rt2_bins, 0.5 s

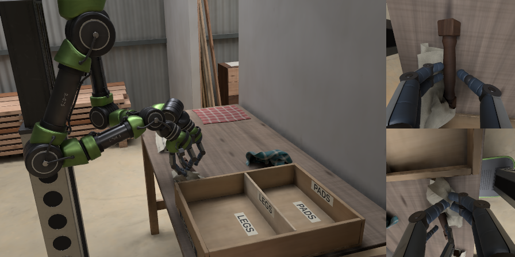R 338 -177 106, 14 5 -99, -99 2 -14, 0, tips 0 -8 145, 12 4 145, -12 4 146. L 399 -23 56, -4 0 -100, 100 -2 -4, 25, tips 0 21 146, 12 -21 147, -12 -21 147. Base. Camera 96 -1283 685, 23 91 -35, 96 -26 -4

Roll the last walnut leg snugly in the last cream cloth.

0 128 128 128 128 128 128 255 128 128 128 128 128 128 128 128 128 128 128 124 128 128 128 254 128 123 126 128 132 126 128 132 126 128 128 128
